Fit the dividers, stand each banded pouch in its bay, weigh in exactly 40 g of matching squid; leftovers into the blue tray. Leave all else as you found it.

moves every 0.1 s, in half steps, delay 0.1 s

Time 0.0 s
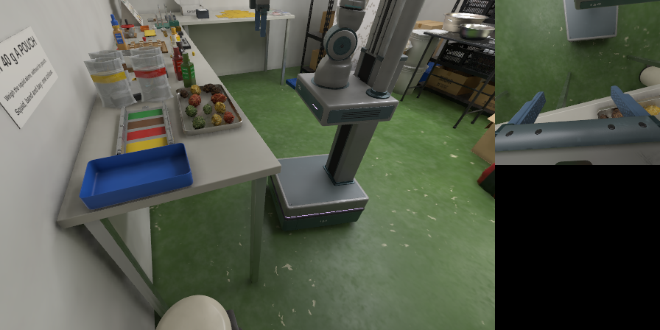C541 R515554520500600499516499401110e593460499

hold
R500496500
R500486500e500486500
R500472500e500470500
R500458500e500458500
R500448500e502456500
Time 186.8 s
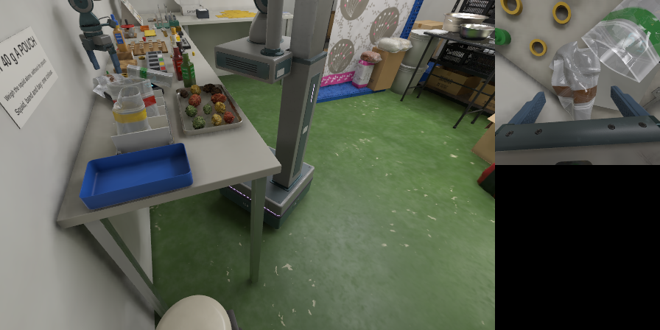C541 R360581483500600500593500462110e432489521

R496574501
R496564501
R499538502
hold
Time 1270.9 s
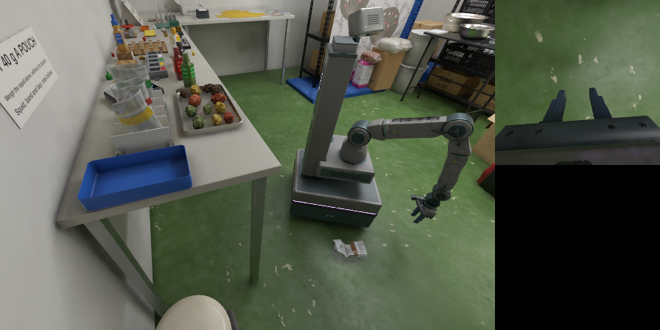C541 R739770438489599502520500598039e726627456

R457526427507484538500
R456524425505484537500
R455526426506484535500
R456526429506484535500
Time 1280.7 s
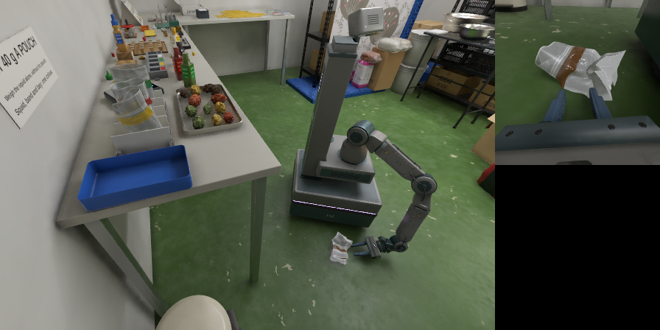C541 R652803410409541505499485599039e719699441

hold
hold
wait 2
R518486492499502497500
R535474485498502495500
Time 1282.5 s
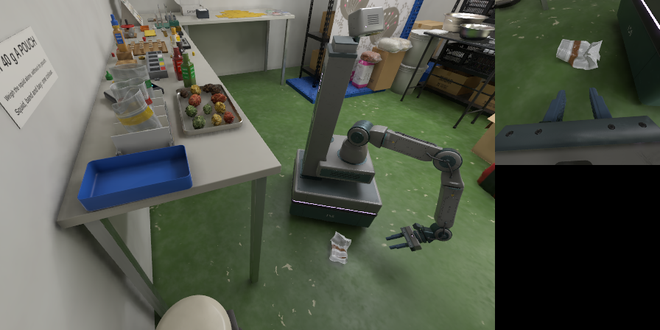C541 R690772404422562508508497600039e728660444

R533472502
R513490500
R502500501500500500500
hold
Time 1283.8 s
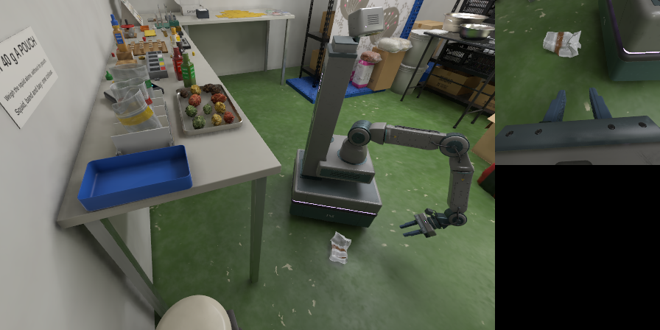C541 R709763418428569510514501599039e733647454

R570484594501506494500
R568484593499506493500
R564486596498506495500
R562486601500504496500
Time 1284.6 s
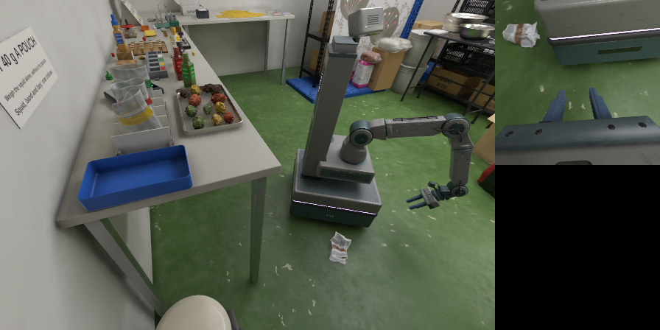C541 R735757458434574513520501598039e741637477

R536496610
R533498613
R527500614
R525500615
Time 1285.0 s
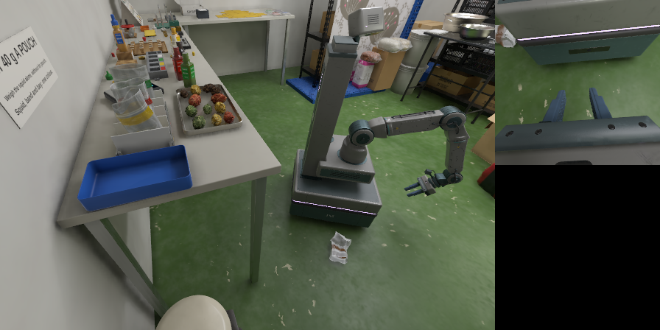C541 R742756477434574513520500598039e744635489

R523500614
R520500615
R513500616
R509500616
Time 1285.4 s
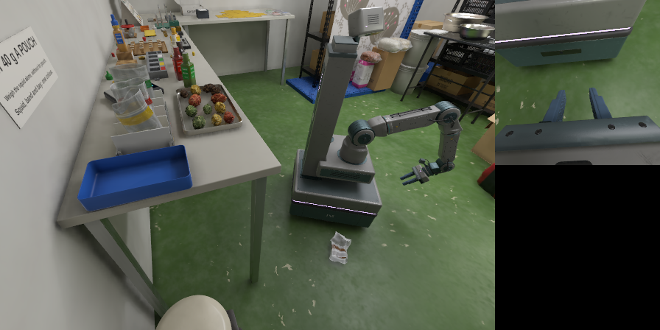C541 R748756504434574513520501598039e745635501

R506500616
R501500616
R494498617
R488498616
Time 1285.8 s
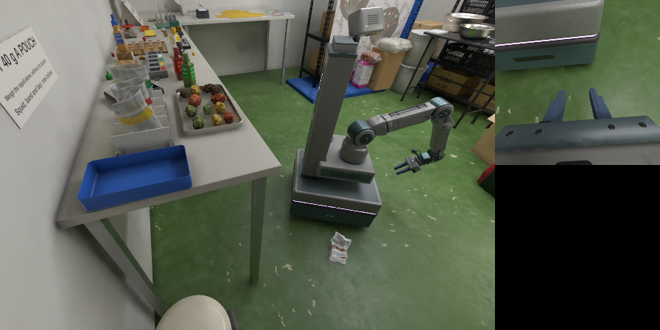C541 R749756527434574513520501598039e745636514

R483500616
R479500616
R477500615
R475500614
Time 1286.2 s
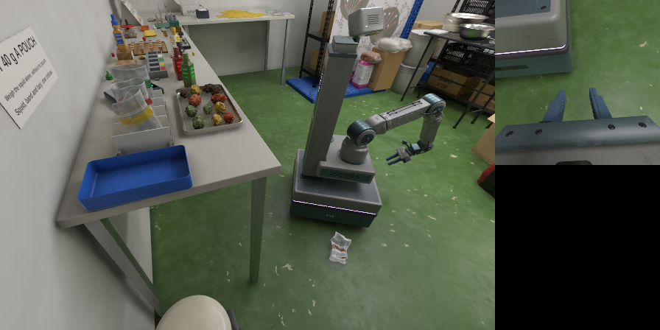C541 R746756551434574513520501598039e744636526

R473500615
R472500612
R478500597
R483500575
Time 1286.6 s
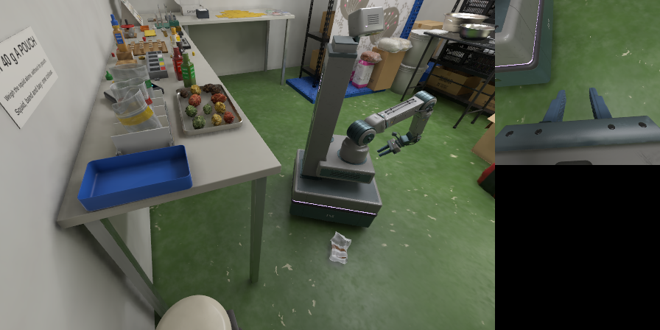C541 R740756574434574513520501598039e741638538

R491498543
hold
R500500500
R500500500
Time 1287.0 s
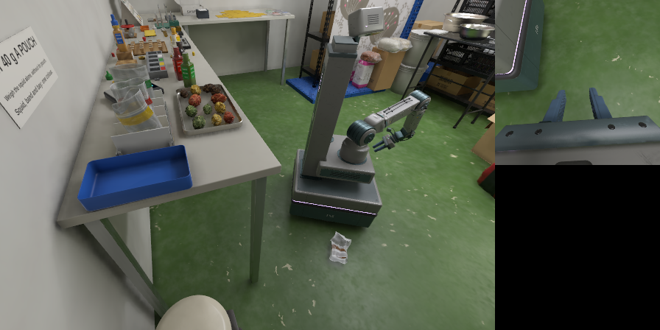C541 R738756584434574513520501598039e739640544

hold
B494500499
R500500500 B484500499
B471500500
B460500500
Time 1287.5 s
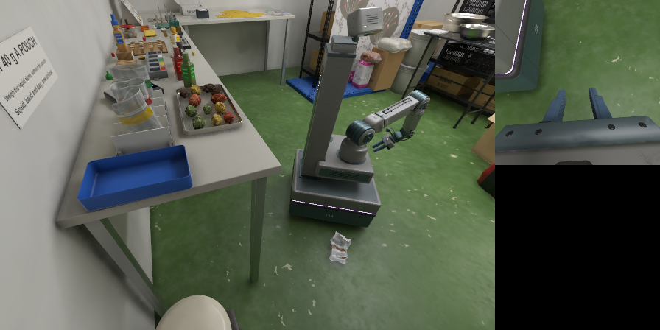C541 R736756585434574513521501598039e737640544

B450500501
B442500500
B436500500
B432500500
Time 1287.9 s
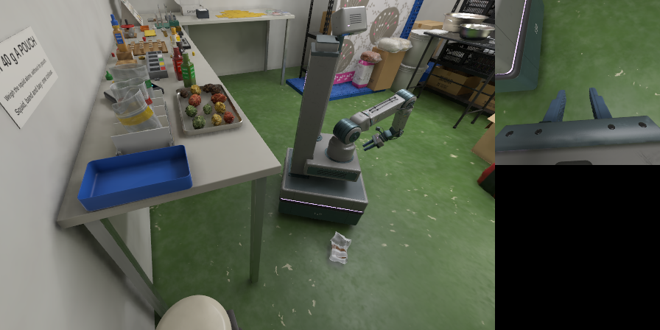C541 R717756589434574513521501598039e718640548

B430500500
B429500500
B432500500
B436500500
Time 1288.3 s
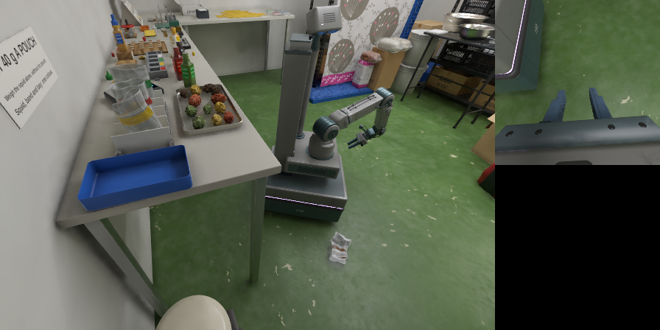C541 R693756594434574513521501598039e691640554

B443500500
B451500500
B462500500
B473500500
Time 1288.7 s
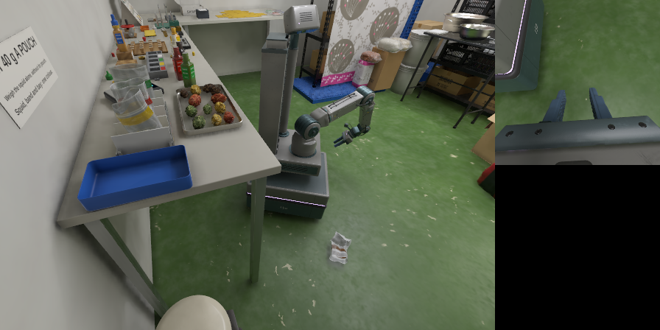C541 R666756600434574513520501598039e667640559

B484500499
hold
B500500494
B501500488
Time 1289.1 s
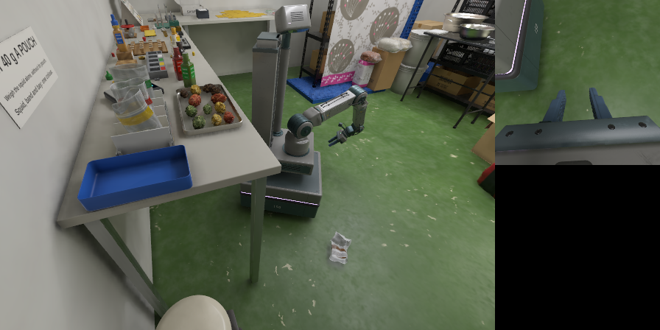C541 R658756601434574513521501598039e659640560

B500500479
B500500472
B500500465
R501500498 B500500458
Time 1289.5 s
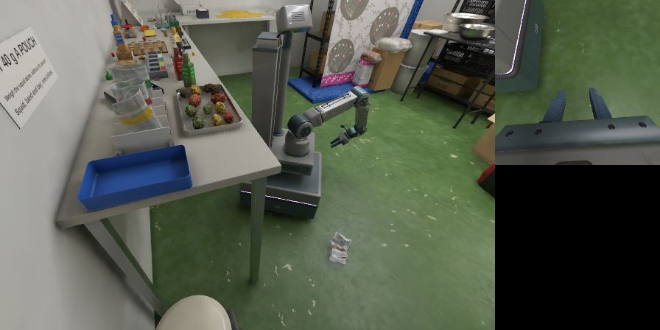C541 R662756596435574516525501597039e661640556

B500500452
B500500447
B500500441
B500500436
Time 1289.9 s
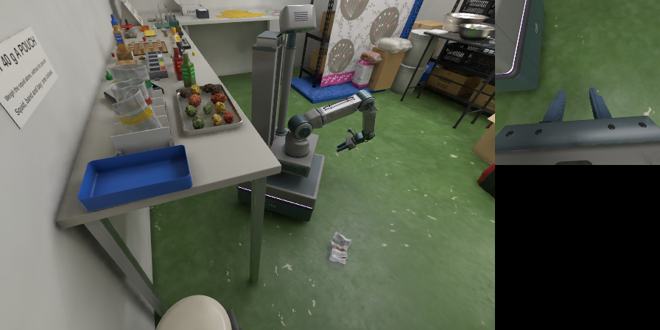C541 R670756582438574525538501593039e664640542

B500500430
R500498498 B500500426
B500500422
B500500418
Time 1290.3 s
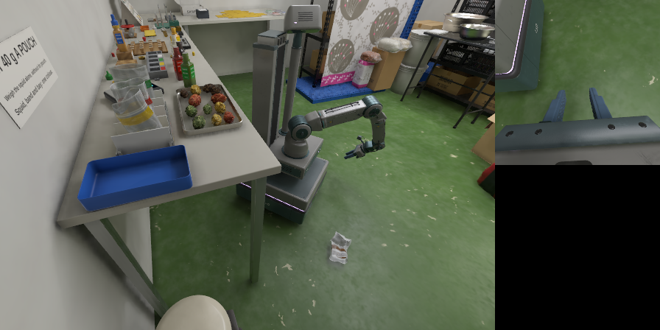C541 R679756561444574536554501584039e665640523

B500500415
R500500500 B500500412
B500500411
B500500409
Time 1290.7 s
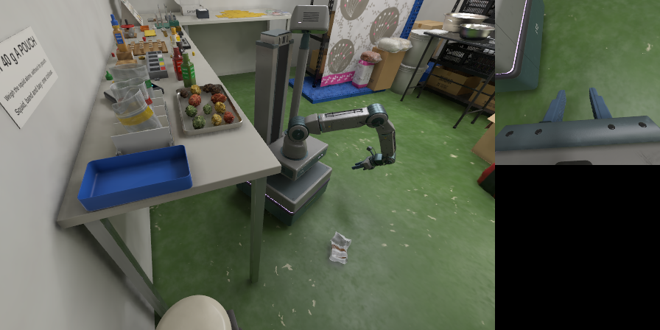C541 R684756532454574548573501569039e662640498

B500500408
B500500408
B500500409
B500500410
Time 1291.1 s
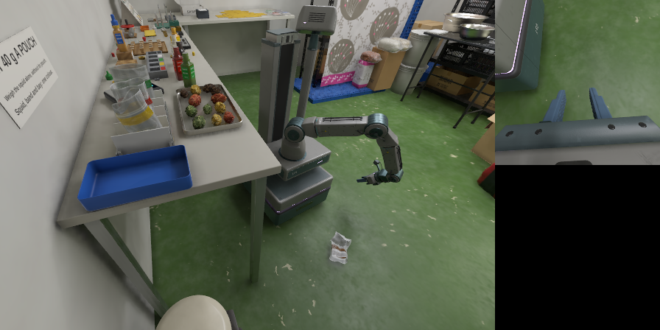C541 R682756501467574559588501548039e651640474

B500500411
B500500413
B500500416
B500500420
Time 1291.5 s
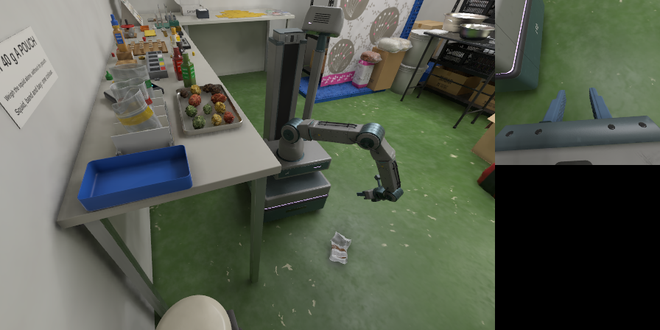C541 R673756476481574564596501528039e636640453

B500500424
B500500428
B500500433
B500500438
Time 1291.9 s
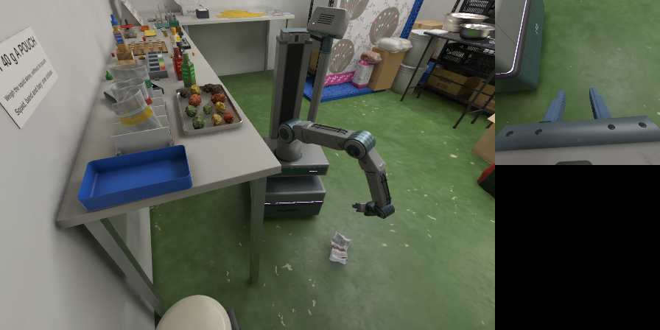C541 R657756450497574567600501503039e618640439

B500500444
B500500450
R502500501 B500500456
B500500463
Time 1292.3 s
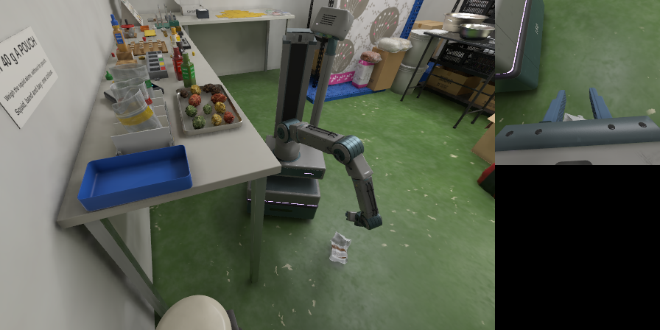C541 R644756435508574566599501487039e603640431

B500500469
B500500477
B500500483
R501500503 B500500491
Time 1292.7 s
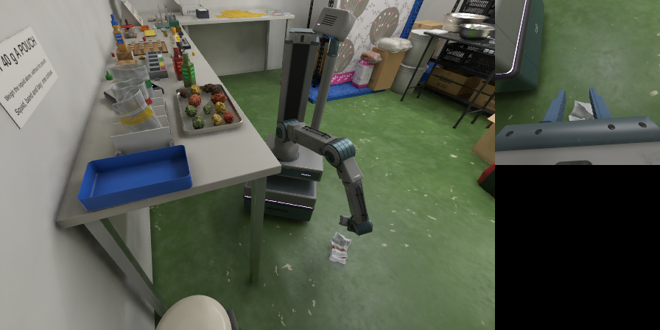C541 R635756428515574565597501478039e594640428

hold
hold
hold
B500500500 E502500
E514500
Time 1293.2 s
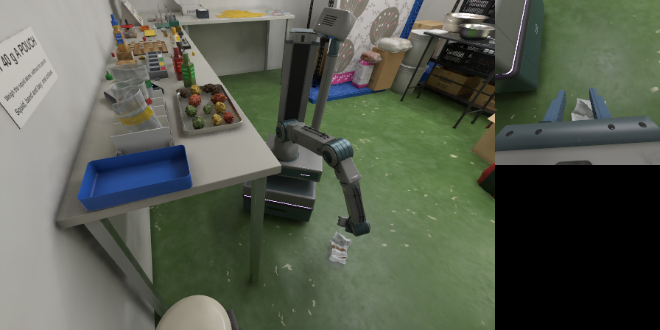C541 R634756427516574565597501476039e593640427

E538500
E570500
E604500
E632500
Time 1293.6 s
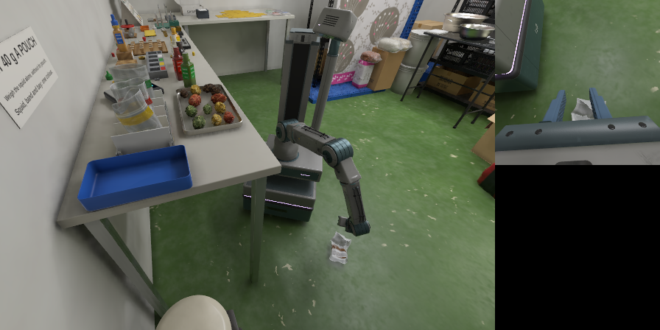C541 R634756427516574565597501476039e593640427

E651500
E660500
E657500
E643500
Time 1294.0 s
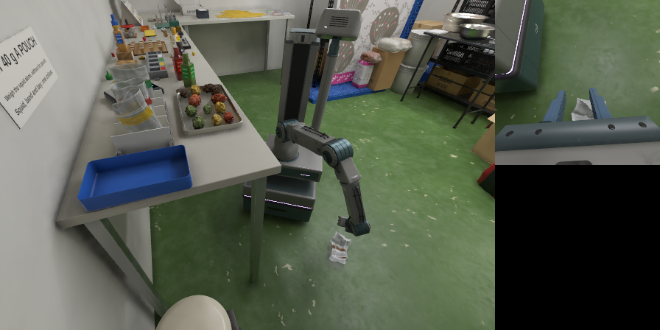C541 R634756427516574565597501476039e593640427

E618500
E586500
hold
hold
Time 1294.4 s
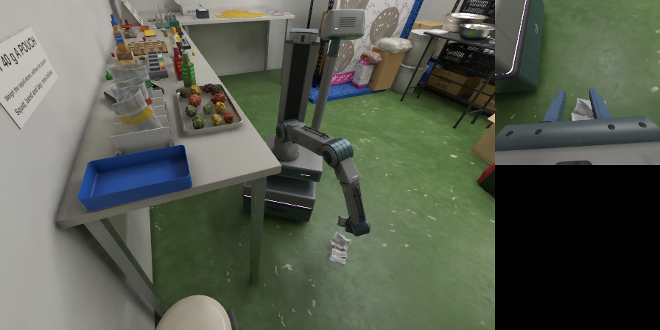C541 R633756427516574565597501476039e593640427

hold
hold
hold
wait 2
B502500500
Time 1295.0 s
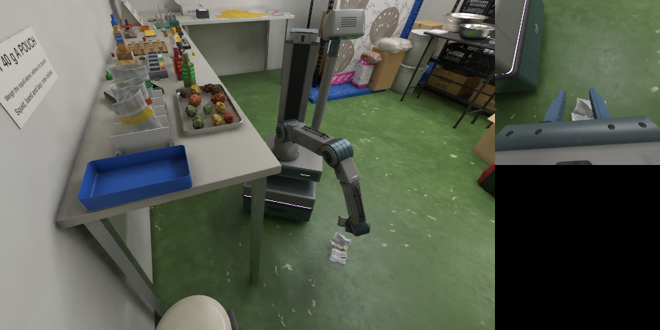C541 R633756427516574565597501476039e593640427

B509500500
B521500500
B535500500
B548500500
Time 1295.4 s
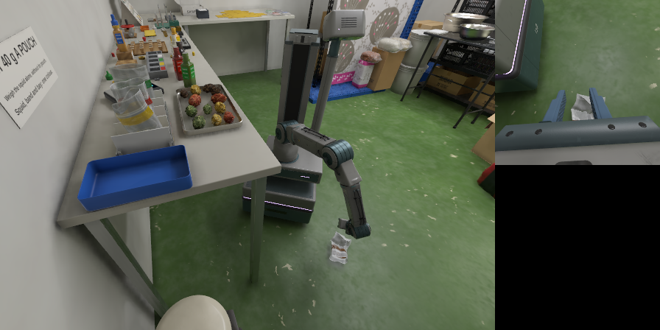C541 R632756422516574565597501476039e592640424

R500500500 B557500500
B564500500
B566500500
B566500500
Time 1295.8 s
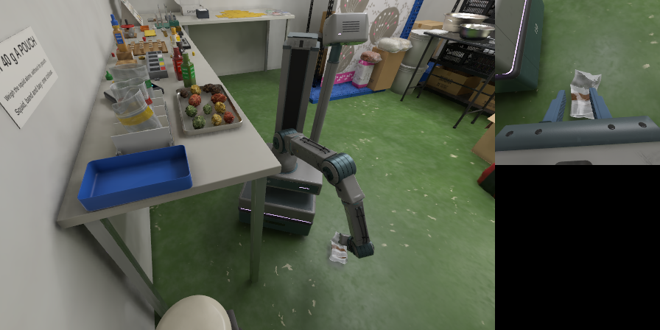C541 R627756399516574565597501476039e587640403

B563500500
B557500501
B547500501
B534500501
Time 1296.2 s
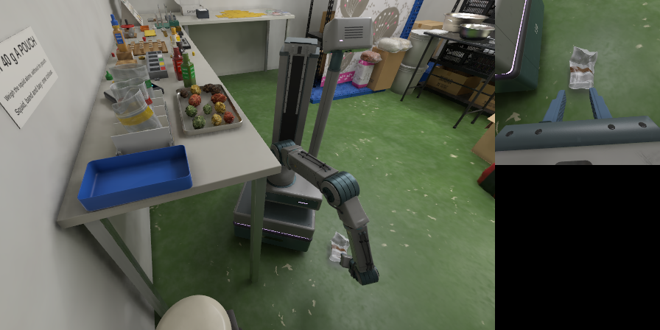C541 R621756375516574565597501476039e581640377

B521500500
hold
hold
hold
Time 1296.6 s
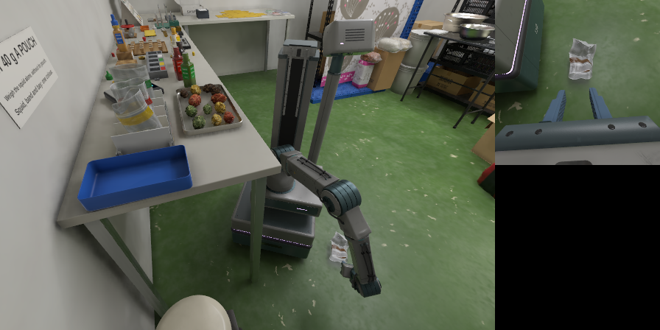C541 R619756368516574565597501476039e578640367

hold
hold
R501532504507500497497
R502566509515500497500
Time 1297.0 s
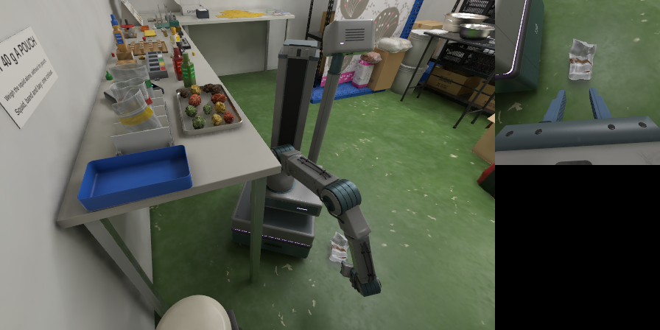C541 R619756368516574565597500476038e578640368

R502596513522500494500
R504600513522500494500
R501596515522500494500
R504580513520500494500
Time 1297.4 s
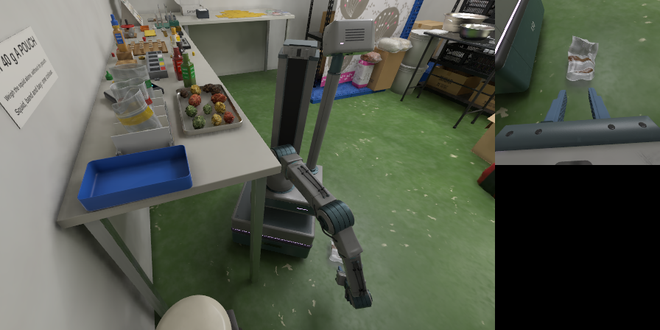C541 R620775370518563575597501477036e578661363

R502570511517500495500
R502568511517500495500
R502566511517500495500
R502558511515502497500
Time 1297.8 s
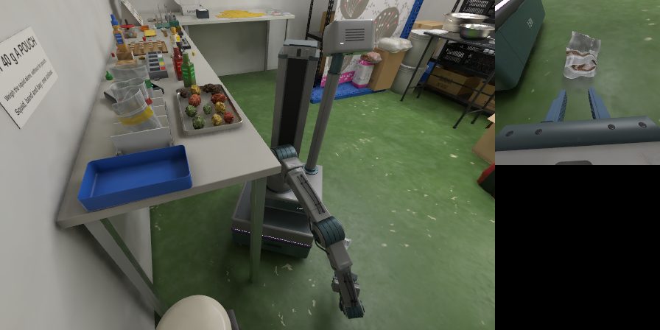C541 R620790372520552583597500477036e578685365

R501536506509502498500
hold
hold
hold
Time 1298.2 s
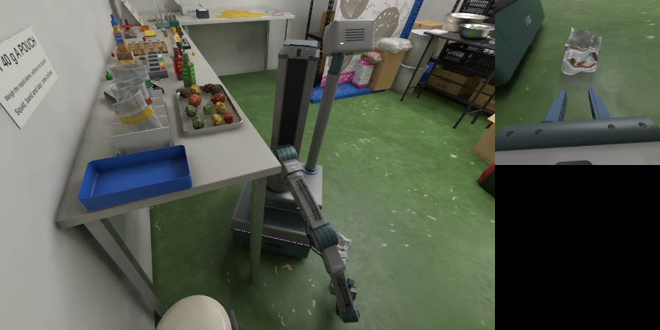C541 R620796373521547586597500476036e577700368

R510502522502496492500
R518506542505492485500
R521508557506492481500
R520508555505492483500
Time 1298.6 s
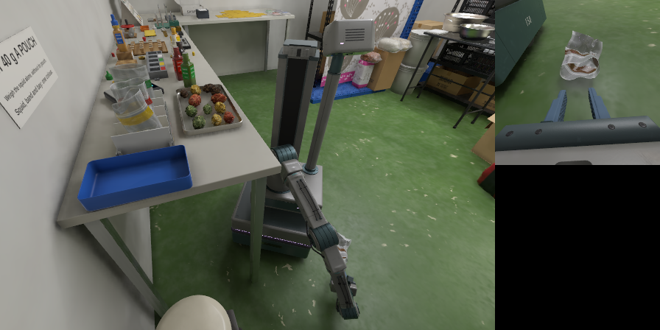C541 R622796378521545587598495479036e578700369

R518506553503494484500
R516508552502494488500
R515508548
R515510548
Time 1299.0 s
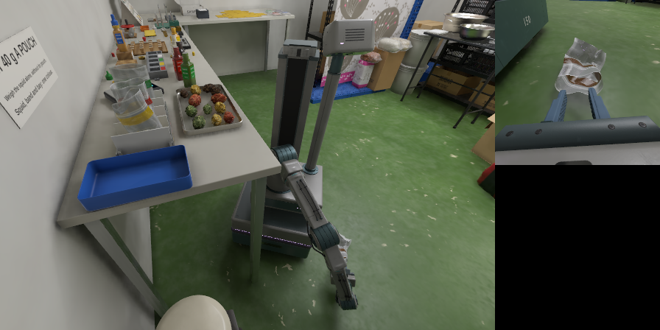C541 R626798390522540589597484484036e579701370

R511512545
R510512543
R510512541
R511510539500500498504
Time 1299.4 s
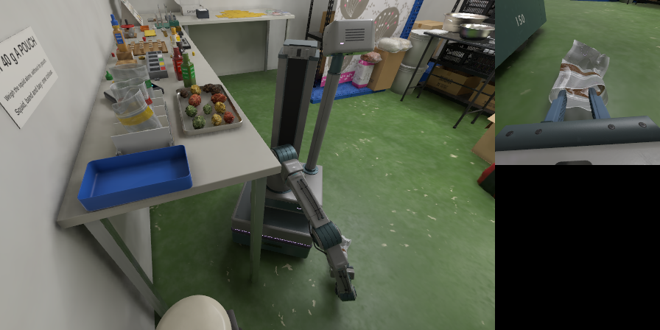C541 R628800398521540589597484484036e581700370

R509510536
R508510532
R504508519
hold
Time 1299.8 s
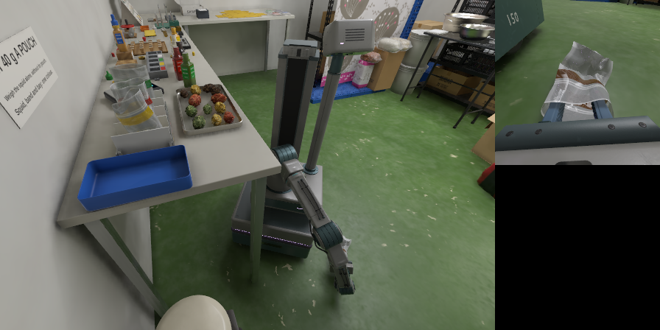C541 R630802406522539589597484484040e583701371

hold
R500498500
hold
hold
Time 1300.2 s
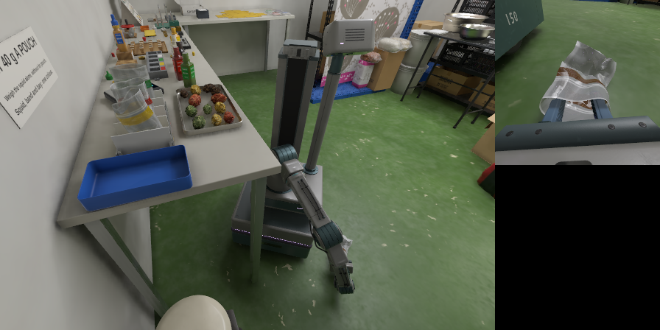C541 R630803407522539589597484484040e583701371

hold
hold
hold
hold
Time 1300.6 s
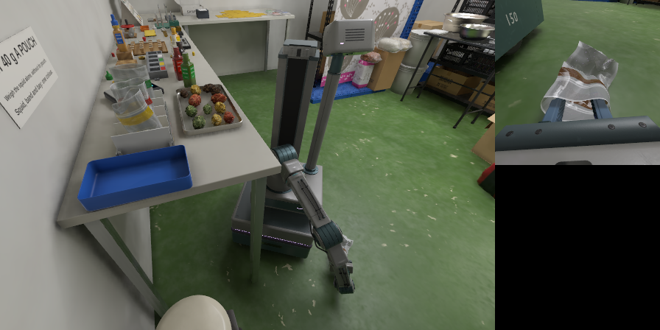C541 R630803407522539589597484484040e583701371

hold
hold
hold
hold
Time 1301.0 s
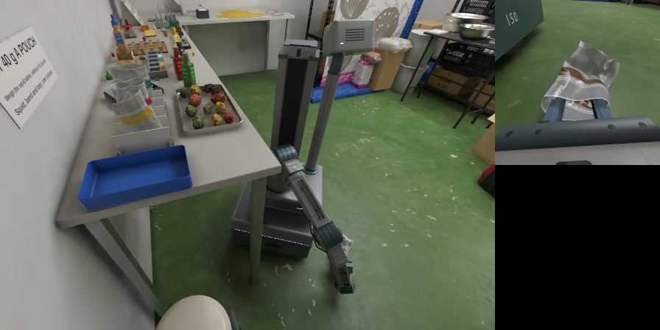C541 R630803407522539589597484484040e583701371

hold
hold
hold
hold
